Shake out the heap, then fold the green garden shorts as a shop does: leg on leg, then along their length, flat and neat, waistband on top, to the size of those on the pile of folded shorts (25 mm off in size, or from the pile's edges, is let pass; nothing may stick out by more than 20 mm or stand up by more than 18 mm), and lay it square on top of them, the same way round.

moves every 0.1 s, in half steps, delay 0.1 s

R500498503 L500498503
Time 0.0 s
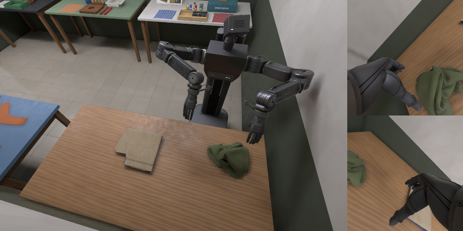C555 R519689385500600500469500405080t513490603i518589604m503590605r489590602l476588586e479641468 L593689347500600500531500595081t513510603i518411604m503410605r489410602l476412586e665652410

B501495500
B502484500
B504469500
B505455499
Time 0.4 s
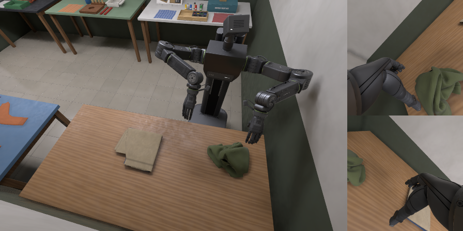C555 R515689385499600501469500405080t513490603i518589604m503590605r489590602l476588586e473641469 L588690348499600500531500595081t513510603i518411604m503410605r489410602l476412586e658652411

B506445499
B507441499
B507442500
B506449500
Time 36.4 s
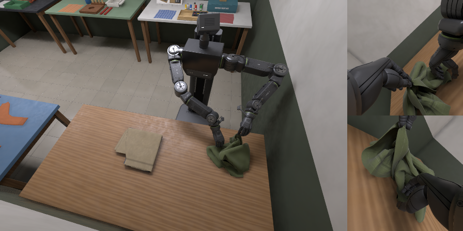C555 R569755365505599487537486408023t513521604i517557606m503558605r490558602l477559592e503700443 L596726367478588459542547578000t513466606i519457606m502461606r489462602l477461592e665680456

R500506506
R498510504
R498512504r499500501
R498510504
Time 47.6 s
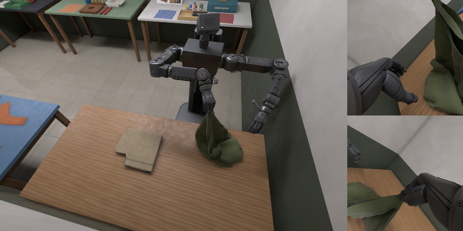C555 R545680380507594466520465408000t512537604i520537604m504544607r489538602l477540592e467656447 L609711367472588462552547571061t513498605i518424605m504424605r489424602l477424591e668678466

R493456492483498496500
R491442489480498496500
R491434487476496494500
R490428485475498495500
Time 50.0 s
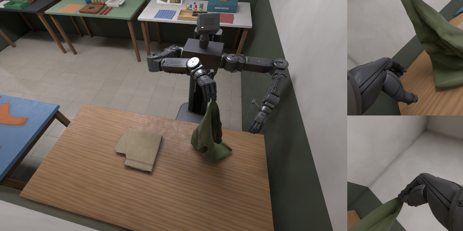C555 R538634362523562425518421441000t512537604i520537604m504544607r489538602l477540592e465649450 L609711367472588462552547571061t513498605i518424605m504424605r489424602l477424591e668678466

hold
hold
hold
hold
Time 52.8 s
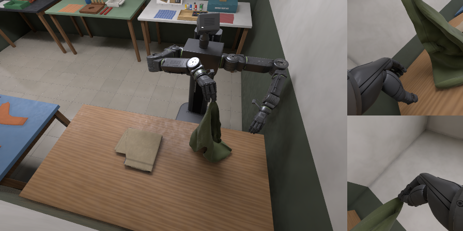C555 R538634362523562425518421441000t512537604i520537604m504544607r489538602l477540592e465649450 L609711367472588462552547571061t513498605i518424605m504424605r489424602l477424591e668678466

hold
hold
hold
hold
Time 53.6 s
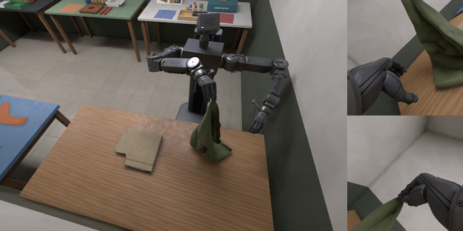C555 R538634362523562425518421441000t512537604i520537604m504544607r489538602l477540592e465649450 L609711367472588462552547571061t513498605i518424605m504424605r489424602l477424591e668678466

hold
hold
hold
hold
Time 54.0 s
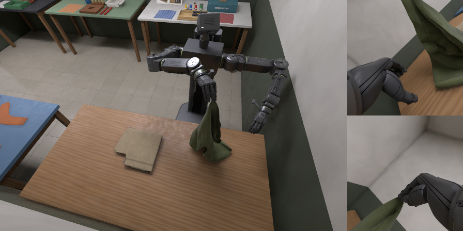C555 R538634362523562425518421441000t512537604i520537604m504544607r489538602l477540592e465649450 L609711367472588462552547571061t513498605i518424605m504424605r489424602l477424591e668678466

hold
hold
hold
hold
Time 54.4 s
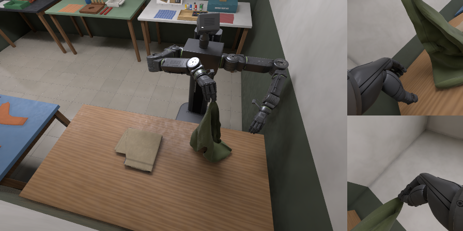C555 R538634362523562425518421441000t512537604i520537604m504544607r489538602l477540592e465649450 L609711367472588462552547571061t513498605i518424605m504424605r489424602l477424591e668678466

hold
hold
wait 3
R498496504 L498496504
R498490504e503494497 L498490504e500494497
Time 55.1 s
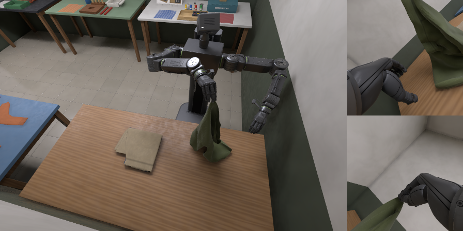C555 R538634362523562425518421441000t512537604i520537604m504544607r489538602l477540592e465649450 L609711368472588462552547571061t513498605i518424605m504424605r489424602l477424591e668678466

R498478504e503484497 L498478504e500482497
R498464504e503470497 L500464503e499468496
R498452504e504456499 L498452504e499456496
R498440504e506446500 L497440503e500450497
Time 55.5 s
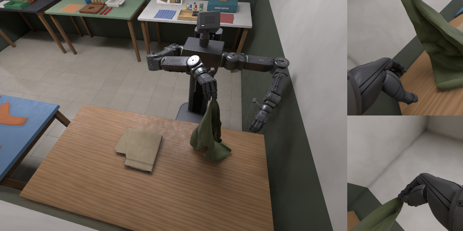C555 R538630362523562425518421441000t512537604i520537604m504544607r489538602l477540592e465647450 L609707368472588462552547571061t513498605i518424605m504424605r489424602l477424591e668675466

R498436504e506442500 L497436503e500448497
R498434504e506442500 L498436501e500448497
R498442504e504448499 L500444503e500448497
R498448504e502452499 L498450504e500450497
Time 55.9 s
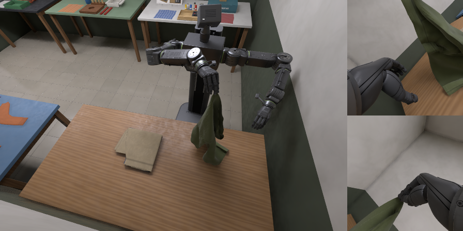C555 R538620362523562425518421441000t512537604i520537604m504544607r489538602l477540592e465637450 L609697367472588462552547571061t513498605i518424605m504424605r489424602l477424591e668667466

R498450504e502452499 L498450504e500450497
R497446505e502450499 L497446503e500450497
R497446505e502450499 L498446504e499448496
R497444505e502448499 L498446504e499448496
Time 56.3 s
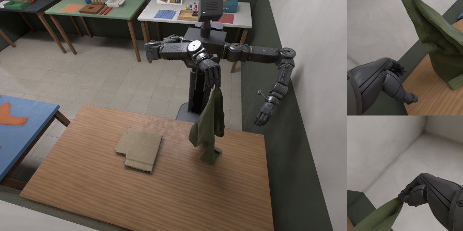C555 R538610362523562425518421441000t512537604i520537604m504544607r489538602l477540592e465626450 L609688367472588462552547571061t513498605i518424605m504424605r489424602l477424591e668656466

R498444504e503446497 L498444504e500446497
R498444504e503446497 L497444503e499444496
R498444504e503446497 L497444503e499444496
R498444504e502446499 L497442503e499444496
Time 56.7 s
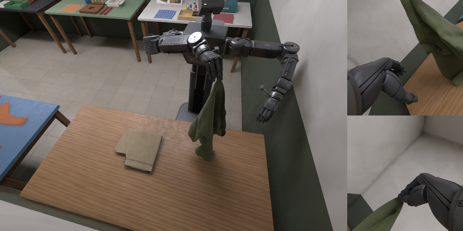C555 R538601362523562425518421441000t512537604i520537604m504544607r489538602l477540592e465617450 L609678368472588462552547571061t513498605i518424605m504424605r489424602l477424591e668646466

R498442504e502444499 L500442503e500444497
R498438504e503442500 L498438504e500444497
R497440505e503444500 L498442504e500444497
R498444507e503448500 L498444504e499448496
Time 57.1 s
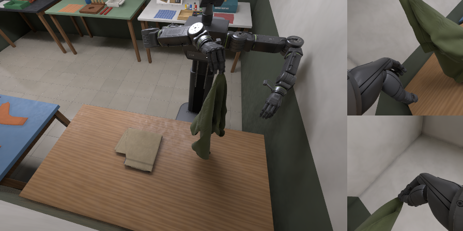C555 R538593361523562425518421441000t512537604i520537604m504544607r489538602l477540592e465610450 L609670367472588462552547571061t513498605i518424605m504424605r489424602l477424591e668639466

R498450507e502454499 L498452504e499452496
R498460504e500458497 L498460504e499452496
R498472504e499468496 L498472504e499462496
R498484504
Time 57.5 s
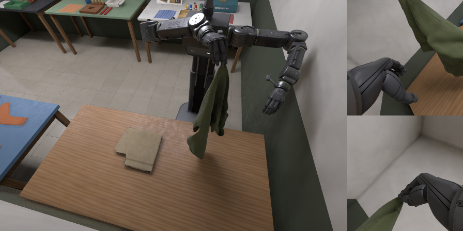C555 R538585362523562425518421441000t512537604i520537604m504544607r489538602l477540592e465600450 L609662368472588462552547571061t513498605i518424605m504424605r489424602l477424591e668629466

hold
hold
hold
hold
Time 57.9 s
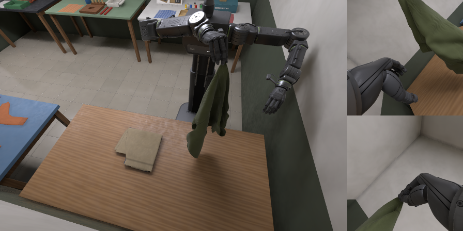C555 R538584361523562425518421441000t512537604i520537604m504544607r489538602l477540592e465599450 L609662368472588462552547571061t513498605i518424605m504424605r489424602l477424591e668628466

hold
Re502484506 L497496503
Re504456520
Re508432533
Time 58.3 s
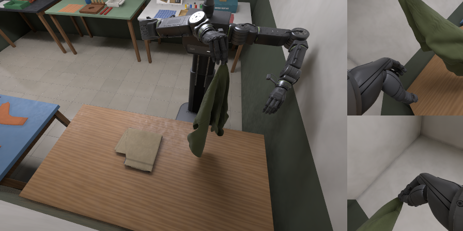C555 R539584361523561425518421441000t512537604i520537604m504544607r489538602l477540592e465597451 L609661367472588462552547571061t513498605i518424605m504424605r489424602l477424591e668628466

Re513422539
Re520420541
Re526428539
R497496505500498500500
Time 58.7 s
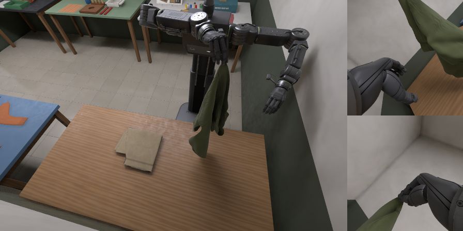C555 R539584362523561424518421441000t512537604i520537604m504544607r489538602l477540592e466587456 L609661367472588462552547571061t513498605i518424605m504424605r489424602l477424591e668628466

R497496508500496500500e509476516
R496494511500490500500e497492508
R498492513500484500500e490498506
R499490517500478500500e485500508 L498496504
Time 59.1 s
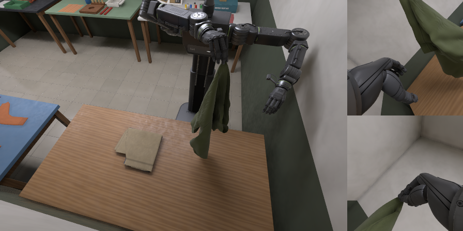C555 R539584362527561426521421442000t512537604i520537604m504544607r489538602l477540592e467581461 L609661367472588462552547571061t513498605i518424605m504424605r489424602l477424591e668628466

R500488518500474500500e485500508
R500488521499472498500e487498509
R500488521499472498500e491494511
R501488520500472500500e496488514
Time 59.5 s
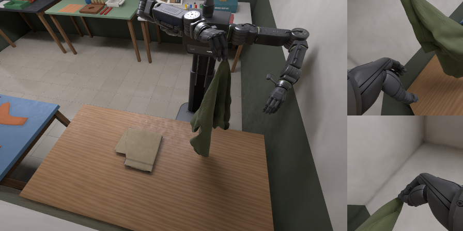C555 R540582365538561431529421446000t512537604i520537604m504544607r489538602l477540592e464581462 L609661368472588462552547571061t513498605i518424605m504424605r489424602l477424591e668628466

R500488518500472500500e502482514
R501488520500472500500
R501488520499472498500
R500490521500472500500
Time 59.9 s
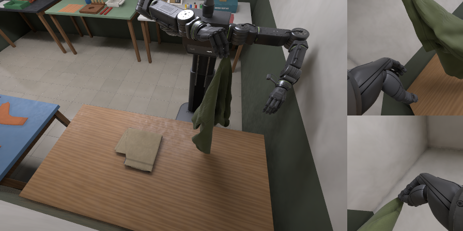C555 R540581367548561437537421451000t512537604i520537604m504544607r489538602l477540592e464578464 L609661367472588462552547571061t513498605i518424605m504424605r489424602l477424591e668628466

R499488520500472500500e516482510
R500490518500474500500e515488502
R500492516500478500500
R501494513500484500500
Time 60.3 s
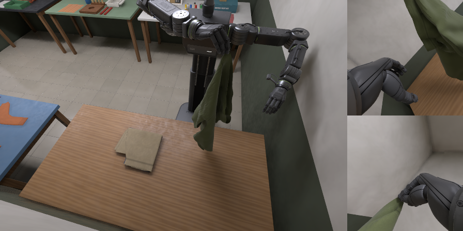C555 R541579370557561445544421458000t512537604i520537604m504544607r489538602l477540592e466575467 L609661368472588462552547571061t513498605i518424605m504424605r489424602l477424591e668628466

R498494510500490500500
R499496508
hold
hold
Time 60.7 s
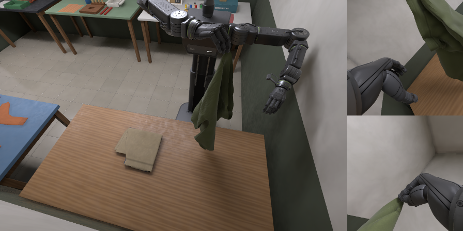C555 R541579371560561449547421460000t512537604i520537604m504544607r489538602l477540592e467574467 L609661367472588462552547571061t513498605i518424605m504424605r489424602l477424591e668628466

hold
hold
hold
hold
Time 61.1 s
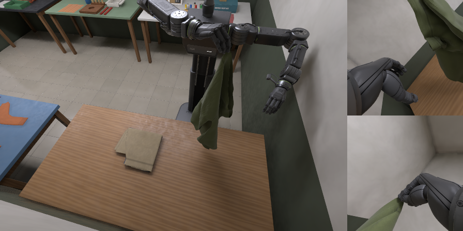C555 R541579371560561449547421460000t512537604i520537604m504544607r489538602l477540592e467574467 L609661367472588462552547571061t513498605i518424605m504424605r489424602l477424591e668628466

hold
hold
hold
hold
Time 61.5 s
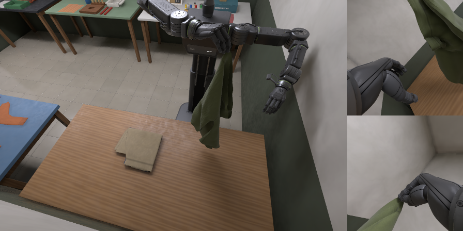C555 R542579371560561449547421460000t512537604i520537604m504544607r489538602l477540592e467574467 L609661367472588462552547571061t513498605i518424605m504424605r489424602l477424591e668628466

hold
hold
hold
hold
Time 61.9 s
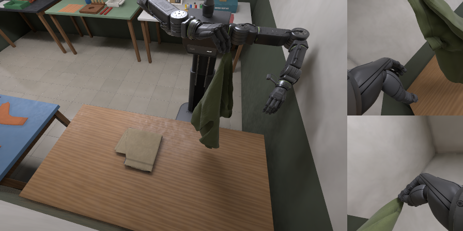C555 R541579371560561449547421460000t512537604i520537604m504544607r489538602l477540592e467574467 L609661367472588462552547571061t513498605i518424605m504424605r489424602l477424591e668628466

hold
hold
hold
hold
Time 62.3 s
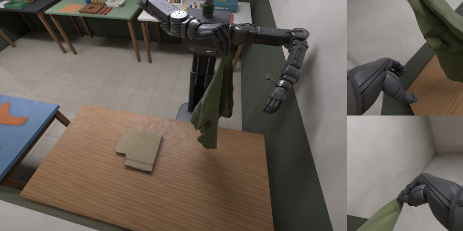C555 R541579371560561449547421460000t512537604i520537604m504544607r489538602l477540592e467574467 L609661367472588462552547571061t513498605i518424605m504424605r489424602l477424591e668628466

hold
hold
hold
hold
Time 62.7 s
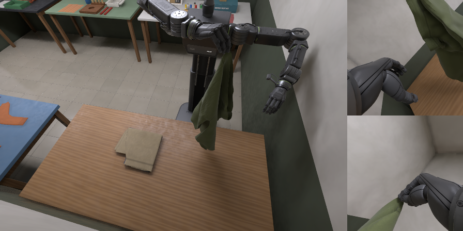C555 R541579371560561449547421460000t512537604i520537604m504544607r489538602l477540592e467574467 L609661367472588462552547571061t513498605i518424605m504424605r489424602l477424591e668628466

hold
hold
hold
hold
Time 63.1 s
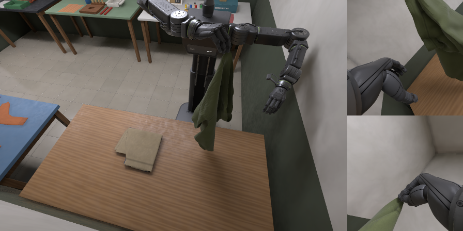C555 R541579371560561449547421460000t512537604i520537604m504544607r489538602l477540592e467574467 L609661367472588462552547571061t513498605i518424605m504424605r489424602l477424591e668628466

hold
hold
hold
hold
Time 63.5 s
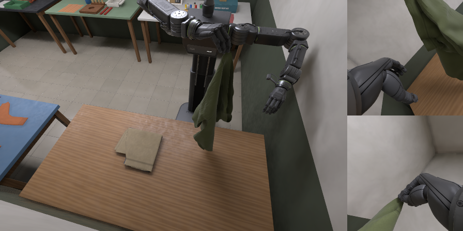C555 R541579371560561449547421460000t512537604i520537604m504544607r489538602l477540592e467574467 L609661367472588462552547571061t513498605i518424605m504424605r489424602l477424591e668628466

hold
hold
hold
hold
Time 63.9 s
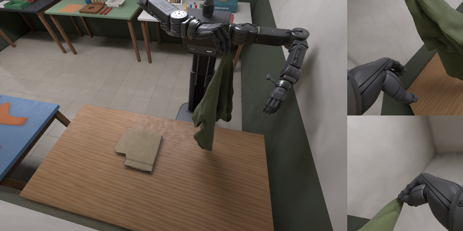C555 R541579371560561449547421460000t512537604i520537604m504544607r489538602l477540592e467574467 L609661367472588462552547571061t513498605i518424605m504424605r489424602l477424591e668628466

hold
hold
hold
hold
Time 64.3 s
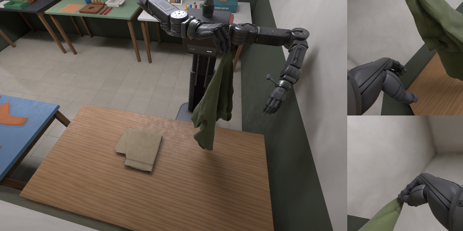C555 R541579371560561449547421460000t512537604i520537604m504544607r489538602l477540592e467574467 L609661367472588462552547571061t513498605i518424605m504424605r489424602l477424591e668628466

hold
hold
hold
hold
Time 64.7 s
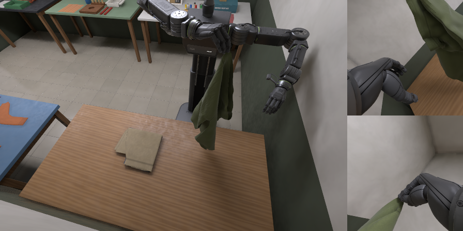C555 R541579371560561449547421460000t512537604i520537604m504544607r489538602l477540592e467574467 L609661367472588462552547571061t513498605i518424605m504424605r489424602l477424591e668628466

hold
hold
hold
hold
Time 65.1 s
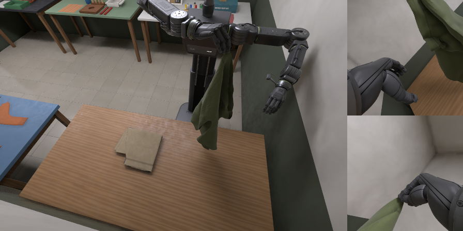C555 R541579371560561449547421460000t512537604i520537604m504544607r489538602l477540592e467574467 L609661367472588462552547571061t513498605i518424605m504424605r489424602l477424591e668628466

hold
hold
hold
hold
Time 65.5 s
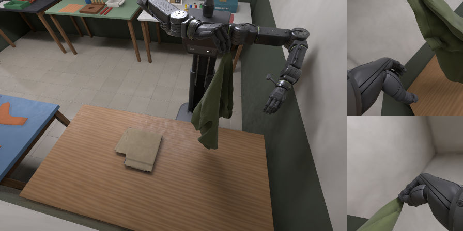C555 R541579371560561449547421460000t512537604i520537604m504544607r489538602l477540592e467574467 L609661367472588462552547571061t513498605i518424605m504424605r489424602l477424591e668628466

hold
hold
hold
hold
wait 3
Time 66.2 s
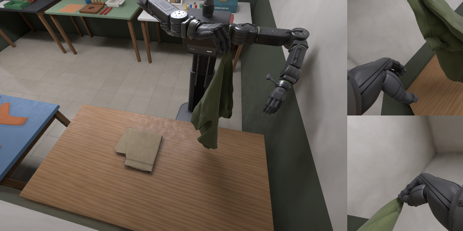C555 R541579371560561449547421460000t512537604i520537604m504544607r489538602l477540592e467574467 L609661367472588462552547571061t513498605i518424605m504424605r489424602l477424591e668628466

hold
hold
hold
hold
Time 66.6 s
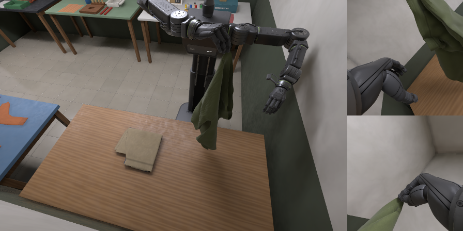C555 R541579371560561449547421460000t512537604i520537604m504544607r489538602l477540592e467574467 L609661367472588462552547571061t513498605i518424605m504424605r489424602l477424591e668628466

hold
hold
hold
hold
